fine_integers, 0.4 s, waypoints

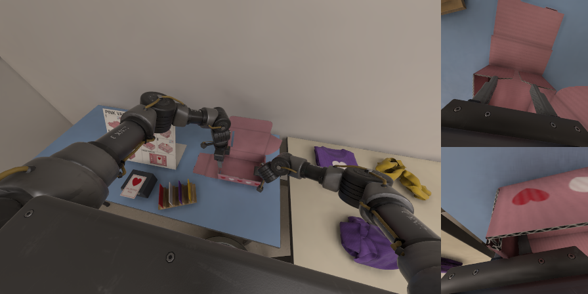R 566 -124 24, 49 -5 -87, -1 100 -6, 14. L 556 113 86, 1 -3 -100, 100 1 0, 68. Base. Camera 120 17 774, 60 14 -79, 23 -97 0
56603,-12395,2356,-399,26338,-786,1391,55594,11308,8585,21885,22150,-324,6817,0,0,0

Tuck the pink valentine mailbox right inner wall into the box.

56787,-12388,1550,-372,26183,-895,1269,55500,11532,6871,21850,22176,-338,6840,0,0,0
